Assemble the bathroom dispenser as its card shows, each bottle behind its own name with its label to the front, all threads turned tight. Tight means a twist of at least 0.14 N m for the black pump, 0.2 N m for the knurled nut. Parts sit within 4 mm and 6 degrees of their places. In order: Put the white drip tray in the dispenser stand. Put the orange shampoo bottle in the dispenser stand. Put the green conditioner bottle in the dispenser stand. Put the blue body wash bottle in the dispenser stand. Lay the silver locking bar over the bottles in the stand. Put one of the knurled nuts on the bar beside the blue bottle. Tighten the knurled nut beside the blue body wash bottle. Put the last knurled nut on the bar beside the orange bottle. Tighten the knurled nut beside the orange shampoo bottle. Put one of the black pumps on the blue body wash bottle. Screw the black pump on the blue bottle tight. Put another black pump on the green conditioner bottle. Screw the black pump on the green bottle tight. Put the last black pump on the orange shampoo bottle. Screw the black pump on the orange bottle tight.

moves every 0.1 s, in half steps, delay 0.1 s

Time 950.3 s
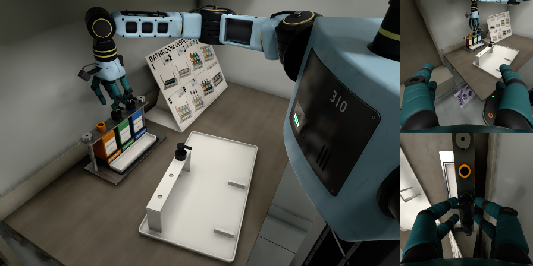C539 R441611420500600500414500551027t519479631i519522631m481522631r481478631e514561444 L501582257457536583590508543112t519566631i519434631m481434631r481566631e588600233

R528484490500484500500
R550480478500468500500
R568480465500452500500m500501500r500499500
R583488454500434500500
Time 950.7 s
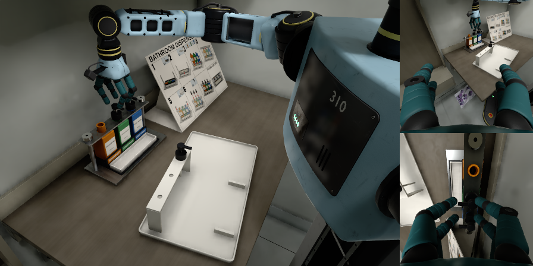C539 R446609418500600500409500541030t519477631i519523631m481522631r481478631e516560446 L501582257457536583590508543112t519566631i519434631m481434631r481566631e588600233

R590496447500420500500
R591502446500412497500
R591504446500408497500
R587504447498406496500
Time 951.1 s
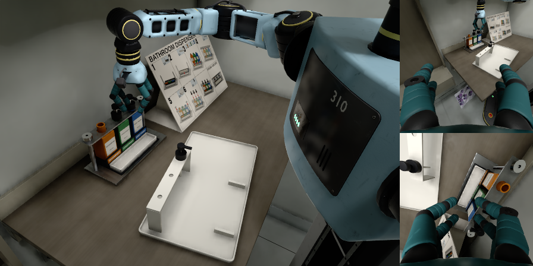C539 R460608410499600501400499499030t519477631i519523631m481523631r481477631e523559451 L501582257457536583590508543112t519566631i519434631m481434631r481566631e588600233

R586504449498404496500
R586504449498404496500
R589506449500404497500
R590508447499406499500
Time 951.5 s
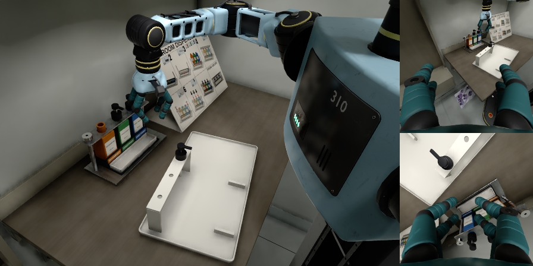C539 R473609401500600501415500448030t519477631i519523631m481523631r481477631e528558453 L501582257457536583590508543112t519566631i519434631m481434631r481566631e588600233

R591514446499408499500
R586526449500416497500e509498503
R576538456500428497500
R553544470500444497500
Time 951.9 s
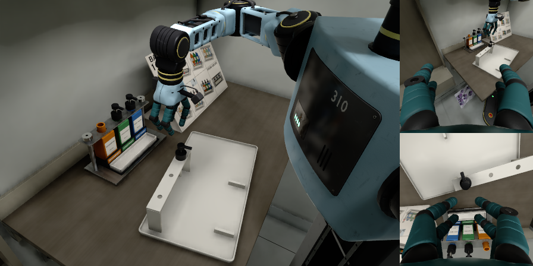C539 R487611393499600501450500413030t519477631i519523631m481523631r481477631e532557455 L501582257457536583590508543112t519566631i519434631m481434631r481566631e588599233

R532544483499462499500
R515532492499478499500
hold
hold
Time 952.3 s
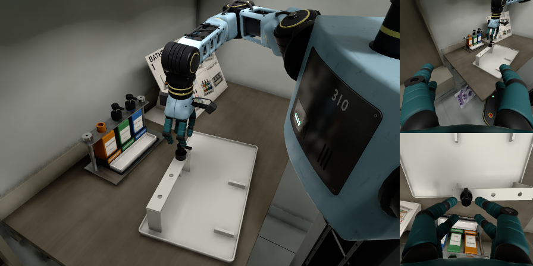C539 R492618390500600501470501405030t519477631i519523631m481523631r481477631e532558455 L501582257457536583590508543112t519566631i519434631m481434631r481566631e588599233

hold
hold
R501510501
R501522501
R501538501
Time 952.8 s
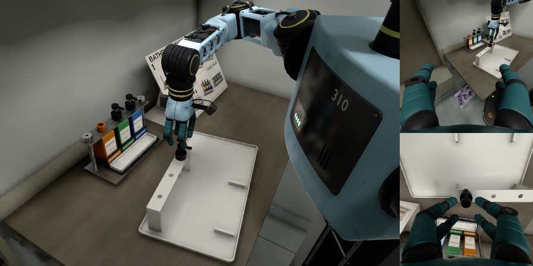C539 R492619390500600500471500404030t519477631i519523631m481523631r481477631e532559455 L501582257457536583590508543112t519566631i519434631m481434631r481566631e588599233

R503546500
R503552500499502501500
R504554501
R504548501
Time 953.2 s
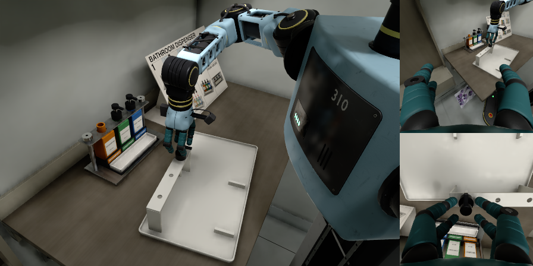C539 R492627390500600500470500404030t519477631i519523631m481523631r481477631e532561454 L501582257457536583590508543112t519566631i519434631m481434631r481566631e588599233

R504540501
R503526500
hold
hold
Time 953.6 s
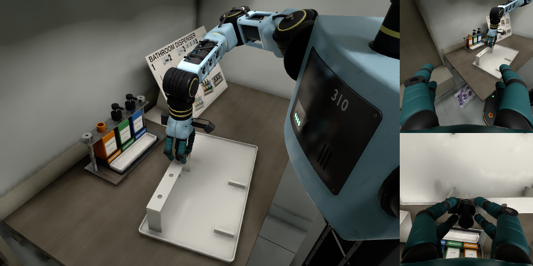C539 R492633390500600500470500405030t519477631i519523631m481523631r481477631e532563454 L501582257457536583590508543112t519566631i519434631m481434631r481566631e588599233

Rt500504500i500495500m500495500r500505500
hold
Rt500504500m500495500r500505500
Rt500504500i500495500m500495500r500505500
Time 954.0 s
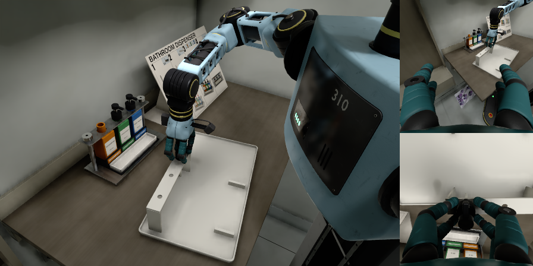C539 R493634390500600500470500405023t519480631i519519631m481519631r481480631e532563454 L501582257457536583590508543112t519566631i519434631m481434631r481566631e588599233

Rt500504500i500496500m500495500r500505500
Rt500504500i500495500m500495500r500505500
Rt500504500i500495500m500495500r500505500
Rt500504500i500495500m500495500r500505500
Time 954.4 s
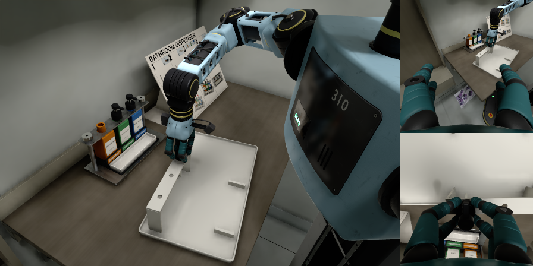C539 R493634390500600500470500405014t519484631i519515631m481514631r481485631e532563454 L501582257457536583590508543112t519566631i519434631m481434631r481566631e588599233

Rt500499500i500501500m500495500r500501500
Rt500503499i500495498m500495498r500505498
Rt500508497i500487495m500489495r500512495
Rt500512495i500483492m500484492r500517492
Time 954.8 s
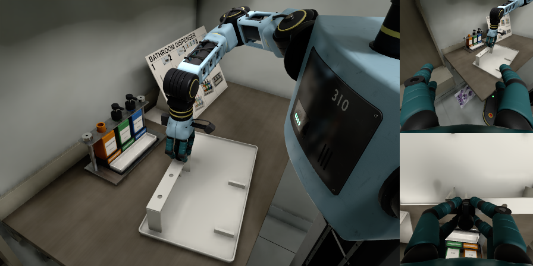C539 R493634390500600500470500405012t519485631i519513631m481512631r481487631e532563454 L501582257457536583590508543112t519566631i519434631m481434631r481566631e588599233

Rt500508496i500487494m500488494r500514494
Rm500489495
Ri500487494r500511495
Rt499508497
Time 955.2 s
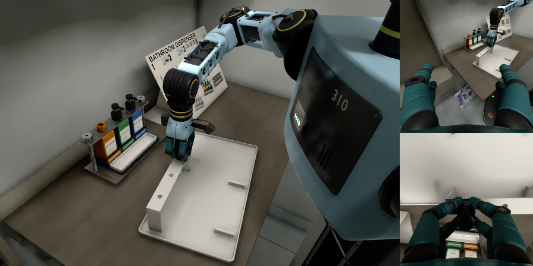C539 R493634390500600500470500405009t519487630i519512630m481510630r481489630e532563454 L501582257457536583590508543112t519566631i519434631m481434631r481566631e588599233

Ri500486494m500489495r500512495
hold
Rt499509497
R503492500i500485493m500488494r500513494
R503478500
R501456501t500510496i500484493m500487494r500514494
R501432501
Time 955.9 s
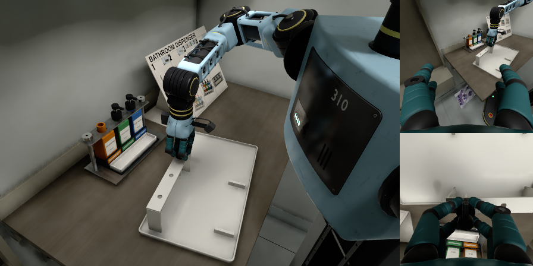C539 R493632390500600500470500405009t519487630i519512630m481509630r481490630e532563454 L501582257457536583590508543112t519566631i519434631m481434631r481566631e588599233

R501406501t499511496i500483492m500486494r500515493
R501380499i500482491
R496364502
R486356503500502500500i500482492m500488494
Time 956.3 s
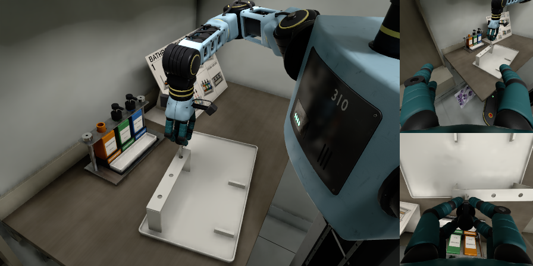C539 R492616390499600500470500405008t519487630i519512630m481508629r481491630e533559455 L501582257457536583590508543112t519566631i519434631m481434631r481566631e588599233

R457374512500504500500
R417408524501508499500e453492481
R382444533500510497500e439502471
R361468538500512497500e434506466
